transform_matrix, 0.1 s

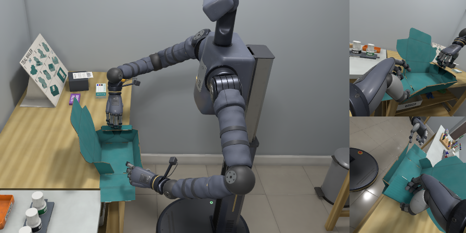R 466 -105 914, 0 -21 -98, -2 98 -21, 40, tips 15 19 124, 21 73 125, 4 74 125, -13 74 122, -28 76 109. L 387 191 884, 22 -86 -46, -94 -6 -34, 30, tips -2 -16 120, 26 -78 125, 5 -44 75, -10 -40 66, -21 -39 60. Base. Camera 396 1326 1880, -11 -83 -54, -99 9 7
right matrix: -1.000 -0.021 0.000 0.466 -0.021 0.978 -0.207 -0.105 0.005 -0.207 -0.978 0.914; gripper: 0.040; thumb: 0.015 0.019 0.124; index: 0.021 0.073 0.125; middle: 0.004 0.074 0.125; ring: -0.013 0.074 0.122; little: -0.028 0.076 0.109
left matrix: -0.266 -0.938 0.223 0.387 -0.509 -0.060 -0.858 0.191 0.818 -0.342 -0.462 0.884; gripper: 0.030; thumb: -0.002 -0.016 0.120; index: 0.026 -0.078 0.125; middle: 0.005 -0.044 0.075; ring: -0.010 -0.040 0.066; little: -0.021 -0.039 0.060
base: 0.000 0.000 0.000

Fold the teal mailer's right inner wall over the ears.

right matrix: -1.000 -0.021 0.000 0.466 -0.021 0.978 -0.209 -0.105 0.005 -0.209 -0.978 0.912; index: 0.021 0.074 0.125
left matrix: -0.334 -0.894 0.299 0.365 -0.616 -0.033 -0.787 0.205 0.713 -0.447 -0.540 0.880; gripper: 0.031; thumb: -0.002 -0.015 0.120; little: -0.021 -0.039 0.059
